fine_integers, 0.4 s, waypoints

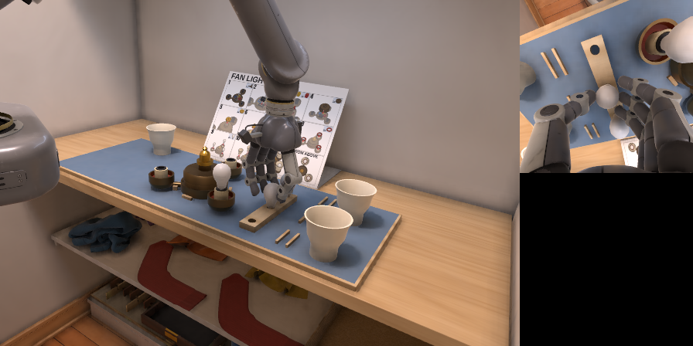R 599 -35 77, 0 0 -100, 0 100 0, 37, tips 0 -30 175, 30 28 177, 0 31 178, -30 27 177. Base. Camera 77 -646 440, 57 73 -38, 80 -60 6
59902,-3466,7704,63,-31391,76,3712,0,-2968,17508,3034,2762,17700,0,3074,17822,-3034,2734,17711,0,0,0

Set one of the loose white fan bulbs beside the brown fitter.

60079,-2174,11493,1472,-31382,-30,2212,0,-2231,17345,3034,2406,17709,0,2174,17620,-3034,2377,17720,-1,4,0
